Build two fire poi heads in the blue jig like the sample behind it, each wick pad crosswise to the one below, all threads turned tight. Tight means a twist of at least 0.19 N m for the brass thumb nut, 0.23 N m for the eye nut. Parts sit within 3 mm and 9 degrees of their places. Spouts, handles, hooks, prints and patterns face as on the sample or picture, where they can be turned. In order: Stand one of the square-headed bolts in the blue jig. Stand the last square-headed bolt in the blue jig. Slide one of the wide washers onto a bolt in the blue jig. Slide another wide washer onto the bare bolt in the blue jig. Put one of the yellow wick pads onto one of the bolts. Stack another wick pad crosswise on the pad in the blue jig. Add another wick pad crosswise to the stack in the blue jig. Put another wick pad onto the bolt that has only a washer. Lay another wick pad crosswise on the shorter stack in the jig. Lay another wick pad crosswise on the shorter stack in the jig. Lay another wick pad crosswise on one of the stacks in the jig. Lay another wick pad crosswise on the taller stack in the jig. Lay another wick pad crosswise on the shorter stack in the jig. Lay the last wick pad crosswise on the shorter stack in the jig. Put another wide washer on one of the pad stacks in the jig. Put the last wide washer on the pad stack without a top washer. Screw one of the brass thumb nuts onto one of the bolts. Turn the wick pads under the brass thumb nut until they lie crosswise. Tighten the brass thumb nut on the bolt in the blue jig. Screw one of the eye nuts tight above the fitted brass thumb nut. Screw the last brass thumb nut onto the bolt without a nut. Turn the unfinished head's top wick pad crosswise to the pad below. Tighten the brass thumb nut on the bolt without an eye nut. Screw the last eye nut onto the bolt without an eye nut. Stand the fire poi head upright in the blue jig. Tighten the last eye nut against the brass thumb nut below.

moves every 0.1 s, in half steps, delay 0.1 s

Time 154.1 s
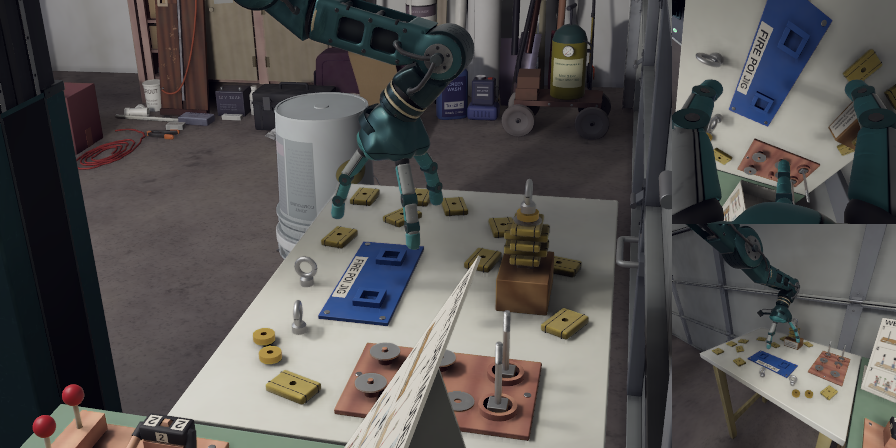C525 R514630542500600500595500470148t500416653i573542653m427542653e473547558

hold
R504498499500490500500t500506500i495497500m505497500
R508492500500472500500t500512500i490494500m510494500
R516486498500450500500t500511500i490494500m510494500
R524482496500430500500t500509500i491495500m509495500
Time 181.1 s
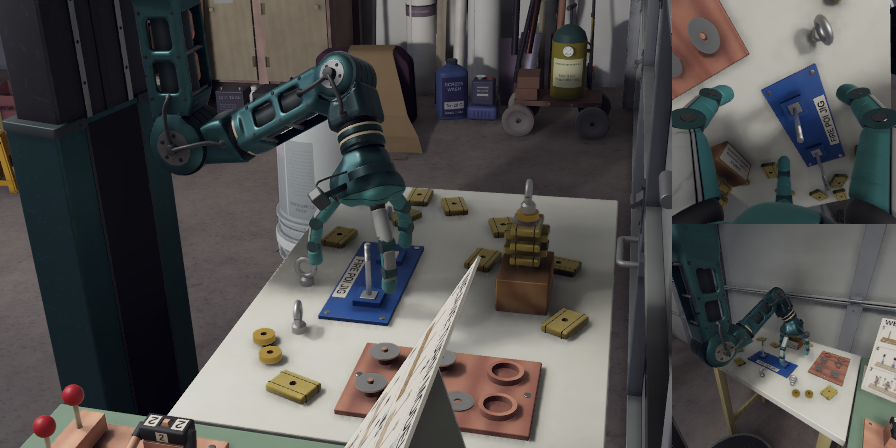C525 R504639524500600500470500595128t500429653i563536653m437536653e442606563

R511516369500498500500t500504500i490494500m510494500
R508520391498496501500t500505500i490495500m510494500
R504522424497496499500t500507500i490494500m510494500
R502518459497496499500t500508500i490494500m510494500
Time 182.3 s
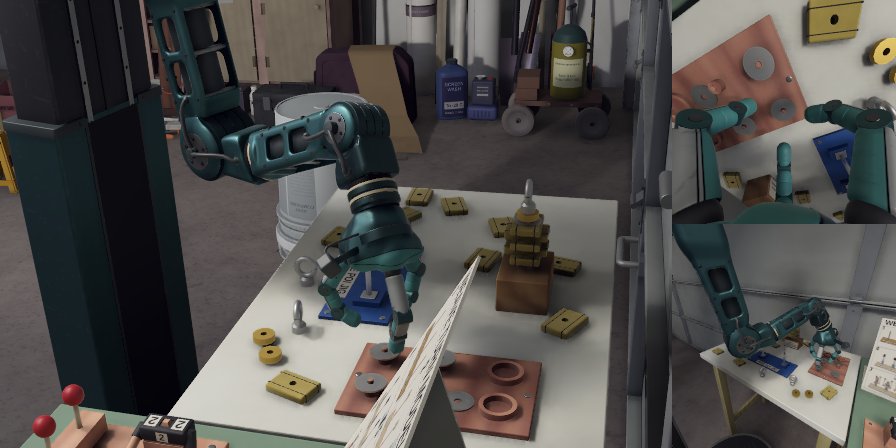C525 R507645493500600500468500595057t500458649i530517640m470517640e453604552

Rt500507498i496498498m504498498
Rt500497503i499500499m501500499
Rt500499500
R500502500t500502496i499499499m501499499
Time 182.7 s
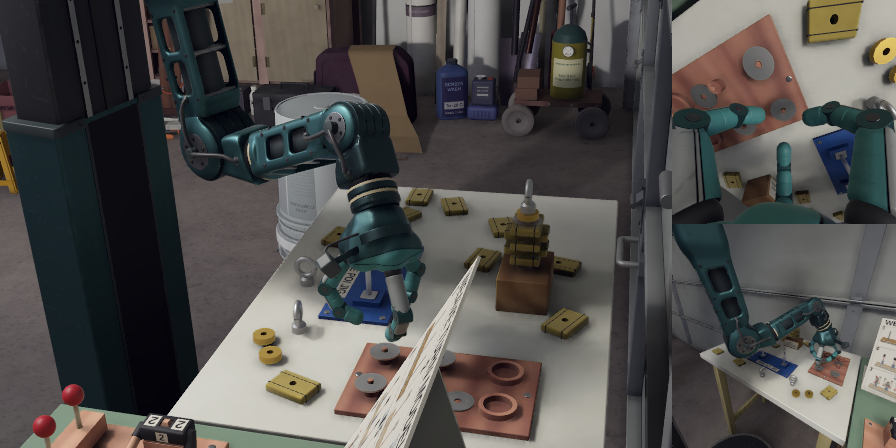C525 R507645493500600500468500595048t500465643i527516637m473515637e453604552

R501514502t500501496i501500500m499500500
R503530501t500502496
R503538501t500501498
R503538501
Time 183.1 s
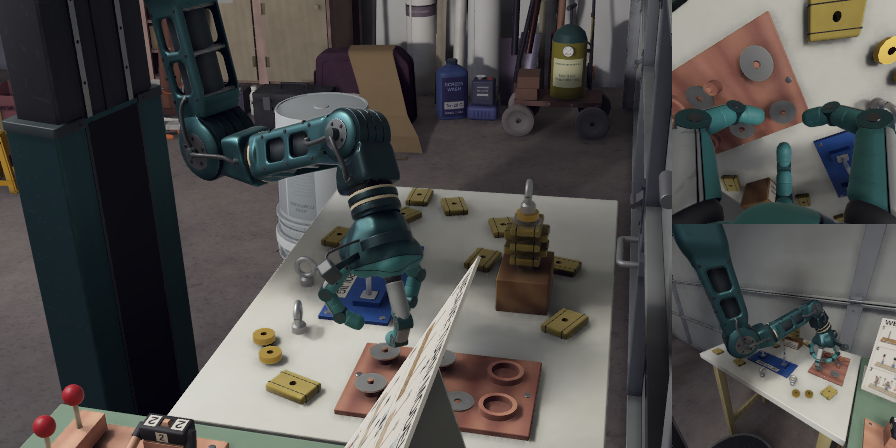C525 R507648493500600500468500595047t500467638i527516637m473515636e453604552

R501532502
R500522500
R500514500
R500512500
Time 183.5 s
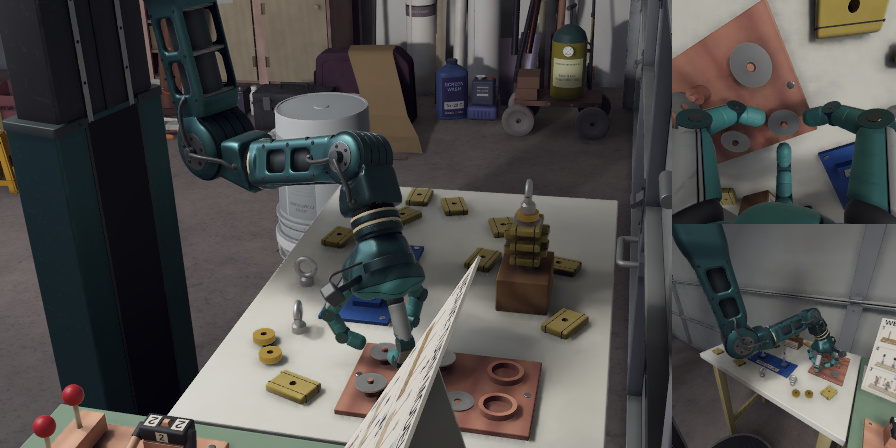C525 R507655493500600500468500595047t500468637i528516637m473516636e452604553

hold
R500502500
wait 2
Rt500504500i495497500m504497500
hold
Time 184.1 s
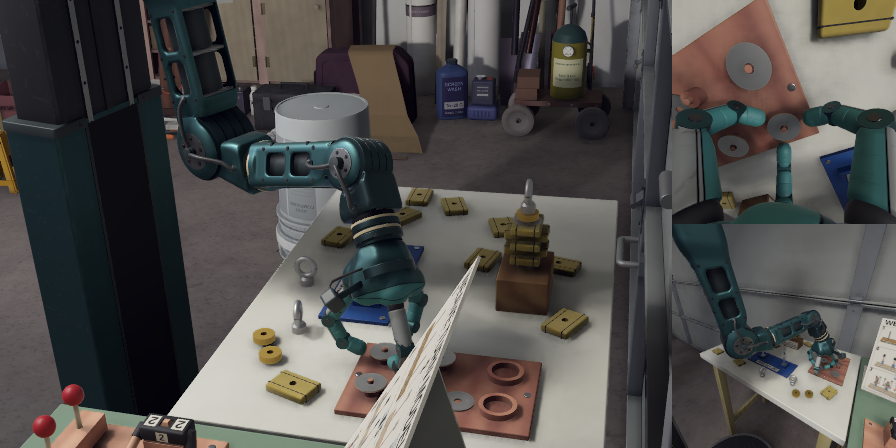C525 R507656493500600500468500595047t500468637i528516637m473516636e452604553

Rm504497500
Rt500505500i495497500m504497500
Rt500505500i495497500m504497500
Ri495497500m504497500
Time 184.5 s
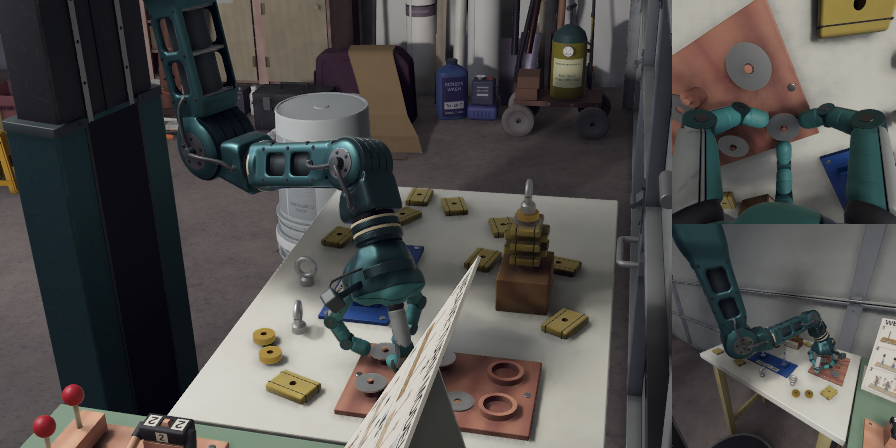C525 R507656493500600500468500595036t500473637i522513637m478513637e452604553

Rt500499499i499499499m501500499
Rt500501498i496498497m503498498
hold
hold
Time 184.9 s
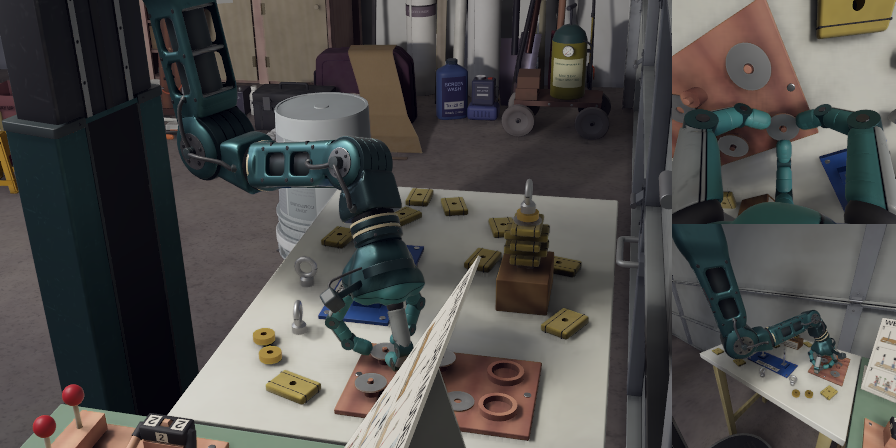C525 R507656493500600500468500595032t500475636i520512637m480512636e452604553

R500498500
R500496500
R500492500i499499500
R502488499m501499499
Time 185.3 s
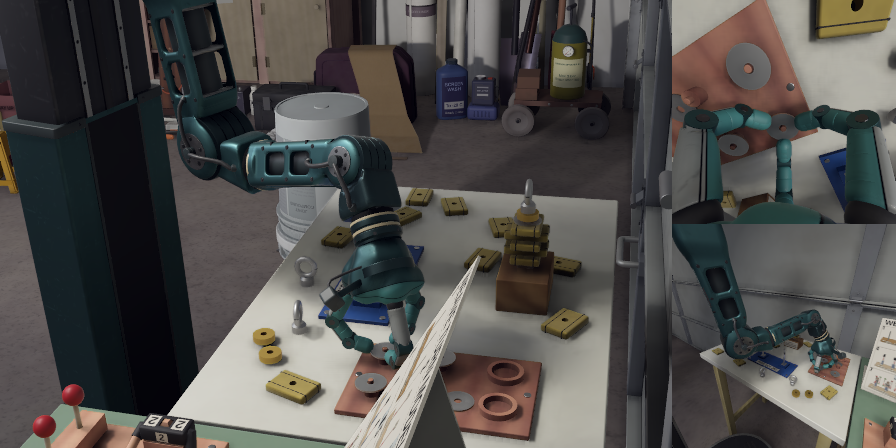C525 R507656493500600500468500595030t500475636i519511636m480511636e452604553

R500486500t500501500m501499499
R500484500t499500500m501499499
Rm501499499
hold
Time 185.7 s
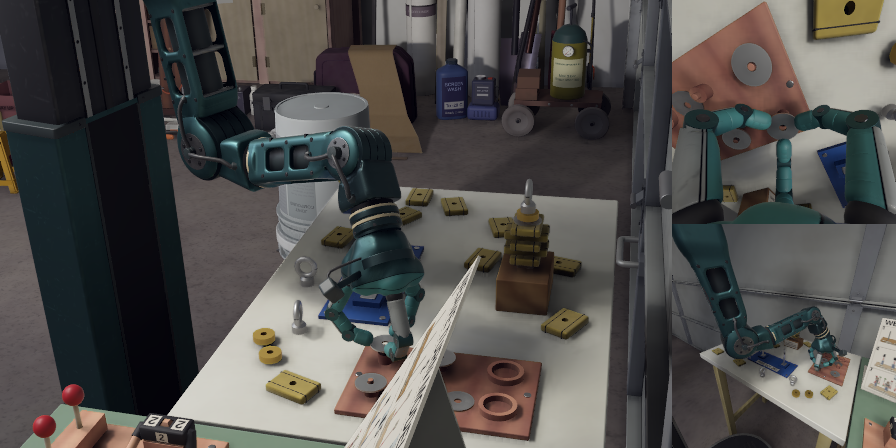C525 R507653493500600500468500595030t500475636i519511636m480511636e452604553

R500500500
hold
R500498500
R499484507
R498470514
R497462530500502500500
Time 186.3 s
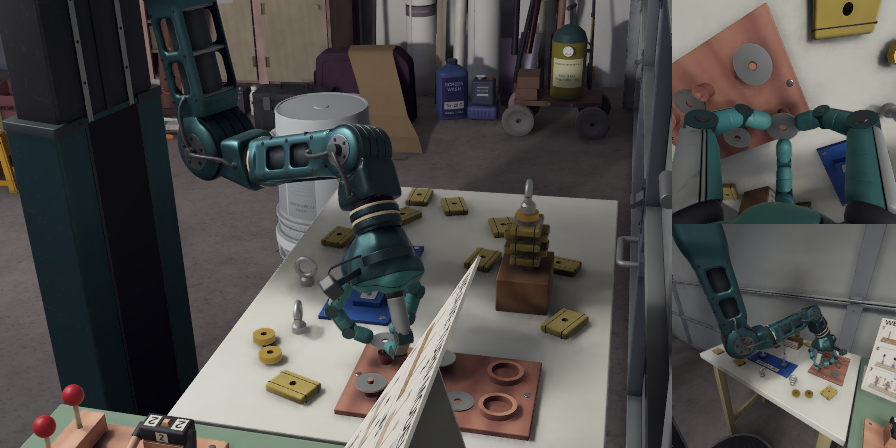C525 R507651493500600500468500595030t500475636i519511636m480511636e452604553

R495460547500504500500
R493460562i500499500m501498499
R493460571500502500500i500499500m501498499
R491464576t500501500i499499500m502498499
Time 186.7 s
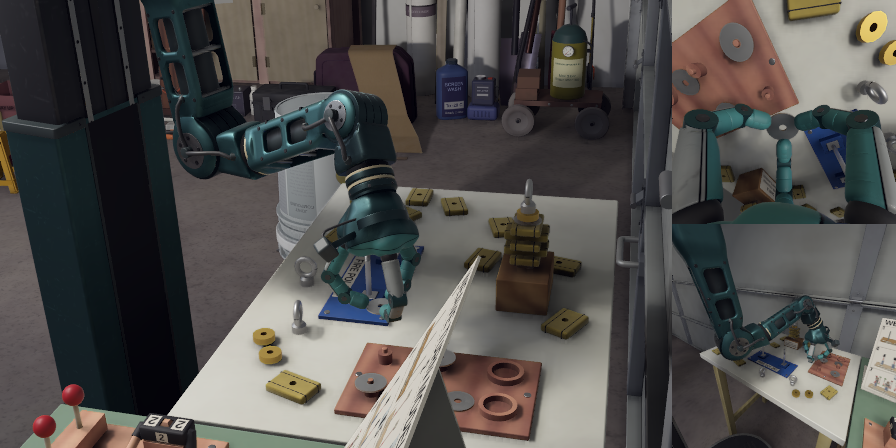C525 R506642504500600500470500595030t500475636i519511636m480511636e448605558

R492468578t500501499i499498499m502497499
R493472580i499498499m502497499
R492478578i499498499m502497498
R492488569503498501500i499498499m502497498
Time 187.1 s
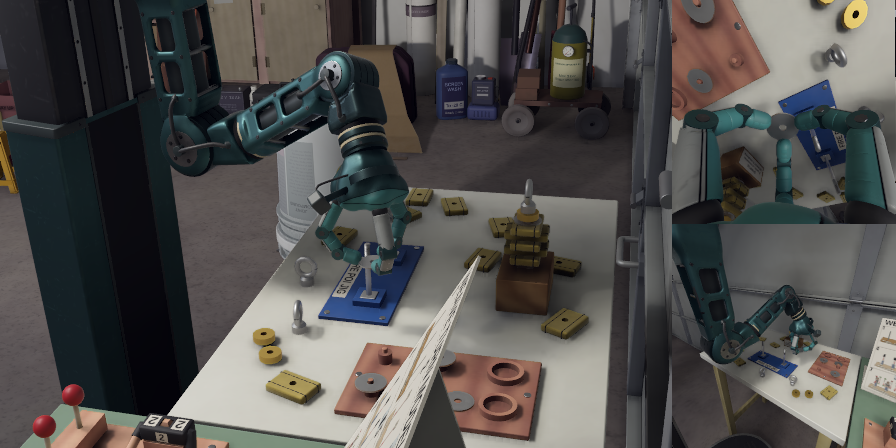C525 R504636519500600499470501596030t500475636i519511636m480511636e444605561

R494496559503496501500i499498499m502497498
R496508542i499498499m502497498
R499516525502498499500t500501500i500499500m501498499
R499512512i500499500m501498499
